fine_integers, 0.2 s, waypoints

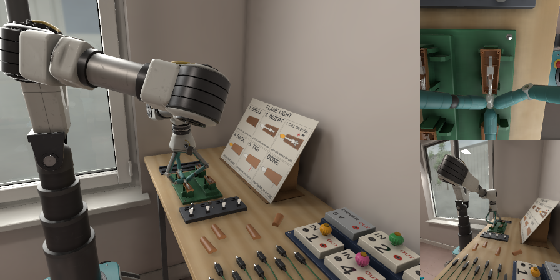R 398 -75 18, 3 5 -100, -88 48 -1, 9, tips 0 -12 168, 10 6 168, -8 5 167. Base. Camera 169 -924 492, 34 88 -33, 93 -36 0
39810,-7526,1781,-15718,26592,363,903,0,-1157,16753,986,592,16764,-817,519,16701,0,0,0

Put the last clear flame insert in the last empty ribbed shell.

39816,-7429,1528,-15708,26577,394,844,0,-1128,16742,873,491,16747,-805,521,16709,-3,-15,1
